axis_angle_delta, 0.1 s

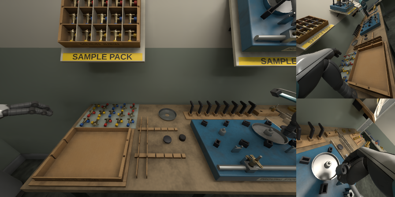R 462 -548 132, 0 0 -100, 26 -97 0, 32, tips 15 22 124, 21 69 125, 4 69 125. L 410 384 186, 18 -19 -96, -65 72 -26, 96, tips 16 36 106, 21 -130 107, 4 -130 108. Base. Head 0 33. Camera 212 0 438, 84 0 -54, 0 -100 0

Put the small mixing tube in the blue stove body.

right position: 0.6 0.0 0.4; rotation: -0.08 1.00 -0.06 0.1; gripper: 1.7; thumb: 0.1 1.8 -0.4; index: 0.0 -1.3 -0.3; middle: 0.0 -0.6 -0.2
left position: 0.0 0.0 0.0; thumb: -0.1 0.0 0.1; index: 0.0 0.0 0.0; middle: 0.0 0.0 0.0
base: 0.0 0.0 0.0
head: -0.1 0.1
